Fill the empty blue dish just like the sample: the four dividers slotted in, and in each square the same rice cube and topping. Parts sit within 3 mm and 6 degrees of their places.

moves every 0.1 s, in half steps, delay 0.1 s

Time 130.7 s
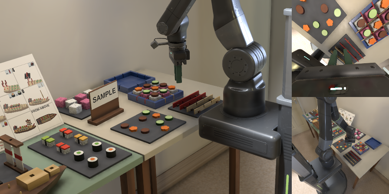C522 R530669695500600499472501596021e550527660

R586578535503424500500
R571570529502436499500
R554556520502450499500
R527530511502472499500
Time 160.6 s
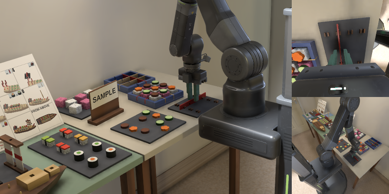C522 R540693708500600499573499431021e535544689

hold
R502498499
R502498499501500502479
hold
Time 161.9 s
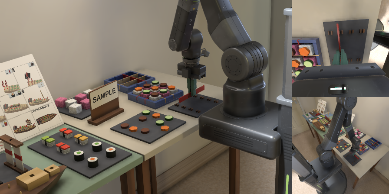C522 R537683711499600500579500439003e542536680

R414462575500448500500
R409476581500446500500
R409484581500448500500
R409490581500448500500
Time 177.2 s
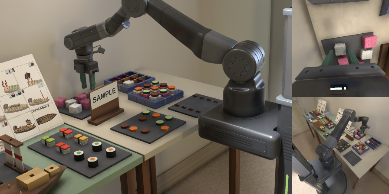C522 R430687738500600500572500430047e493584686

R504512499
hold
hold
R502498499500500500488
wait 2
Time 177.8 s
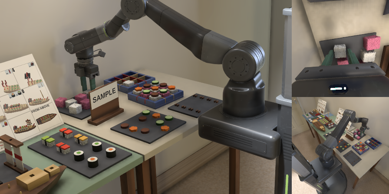C522 R430689738500600500572500430047e492585686

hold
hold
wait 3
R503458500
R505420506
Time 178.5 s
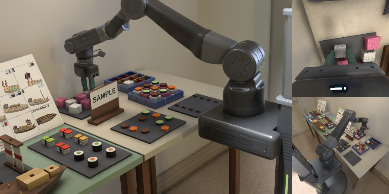C522 R431689738500600500572500430038e493583685

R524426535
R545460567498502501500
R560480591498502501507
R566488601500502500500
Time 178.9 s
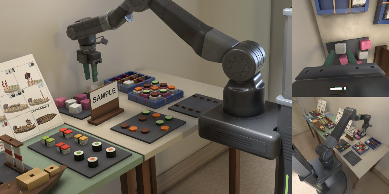C522 R437675748500600500571500430035e500578692

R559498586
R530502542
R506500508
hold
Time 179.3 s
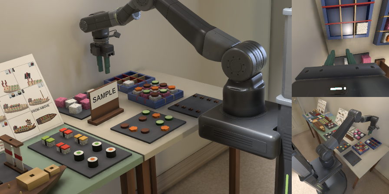C522 R446675763500600499571500429035e503580698

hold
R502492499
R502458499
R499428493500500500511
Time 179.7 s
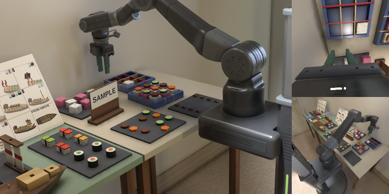C522 R446674762500600500571500429035e503579698

R486452465
R469500435500502500500
R458542418
R459560417500502500500
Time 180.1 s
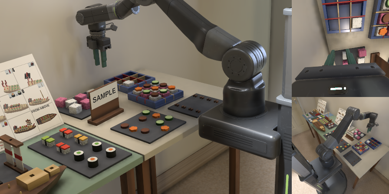C522 R441668753500600500570500429046e501575691

R467560429500502500500
R476548447
R490526472
R498508491
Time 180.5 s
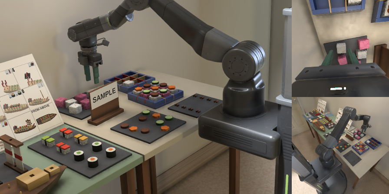C522 R434680739500600500570500428046e496578685

hold
hold
hold
R503520500
R502542499
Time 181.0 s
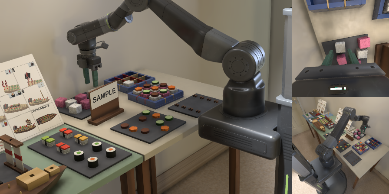C522 R434681739500600500570500428046e496579686

R502542499
R502528499
R502512499
hold
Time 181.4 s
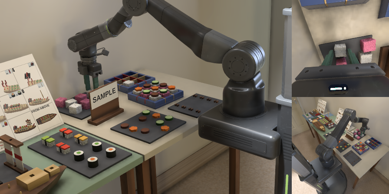C522 R434689739500600500570500428046e494582687

hold
R503498500500500500489
hold
hold
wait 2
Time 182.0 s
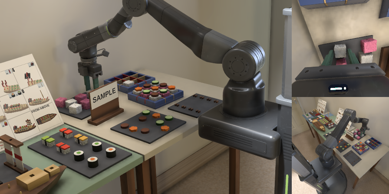C522 R434689739500600500570500428038e494582687

hold
hold
R502498499501500502497
R502498499501500502497
R502498499500500500500
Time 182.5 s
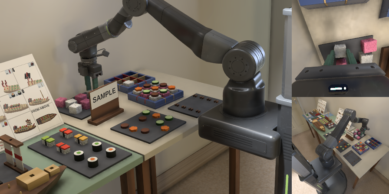C522 R434689739500600500570501428038e494582686

hold
hold
R503458500
R505422506
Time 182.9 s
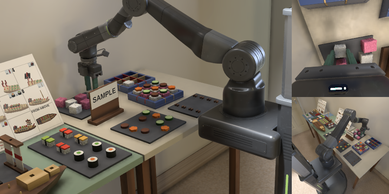C522 R434686739500600500570500428038e495580686

R520428533
R538458564
R553478589
R558488597
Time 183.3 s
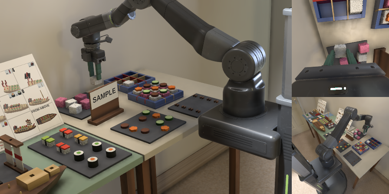C522 R441675752500600500570500428038e501577692

R561500601
R558508598
R548516582
R534520560
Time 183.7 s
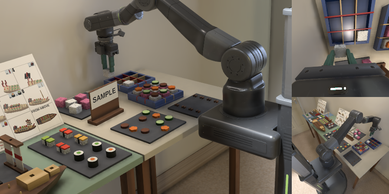C522 R453677773500600500570500428038e506584704

R520512530
R506502508
R502498499
hold
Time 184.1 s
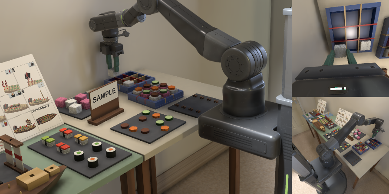C522 R455679777500600500570500428038e507586707

hold
hold
R500498497
R499498496
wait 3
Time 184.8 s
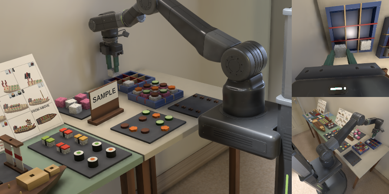C522 R455679776500600500570500428038e506586706

R502516499
R502536499
R502540499
R500532500
R502522499
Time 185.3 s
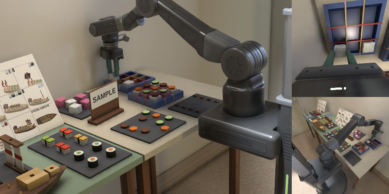C522 R455686776500600500570500428038e505590708

R502512499500500500503
R502504499
R502500499
hold
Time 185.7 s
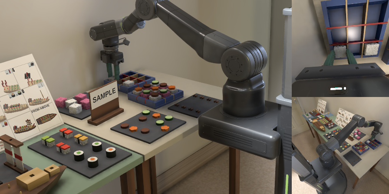C522 R455688777500600500570500428038e505592708

hold
hold
hold
R502476499
R501456492500500500506
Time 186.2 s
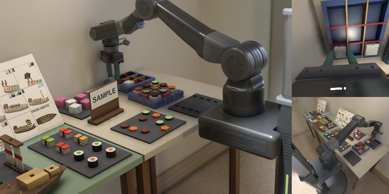C522 R455688777500600500570500428041e505591708

R493456457500498500500
R486468418
R479474390500496500500
R477478379500496500500
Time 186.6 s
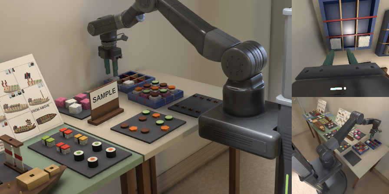C522 R453680764500600500570500429047e505577698

R477484376500496500500
R477490376500496500500
R476498374500494500500
R477504379
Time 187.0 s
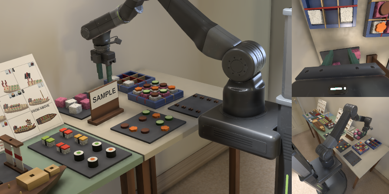C522 R447677737500600501573501431047e503566682

R482510398498496501500
R488514424
R494510458
hold
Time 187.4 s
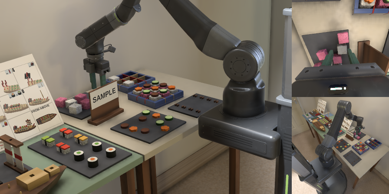C522 R443680717499600500575501433047e501563673

hold
hold
hold
hold
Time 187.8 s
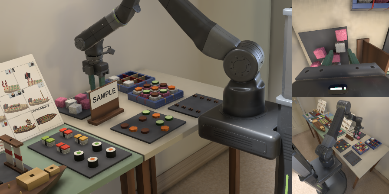C522 R443680717499600500575501433047e501563673

hold
R503498500
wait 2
R503522500
R503544500
R500542500
R502526499
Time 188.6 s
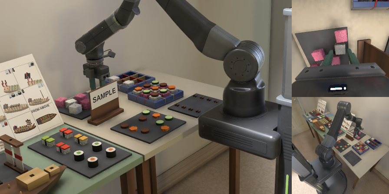C522 R443687717500600500575500433047e498567675

R502512499500500500500
hold
hold
R503498500500500500488
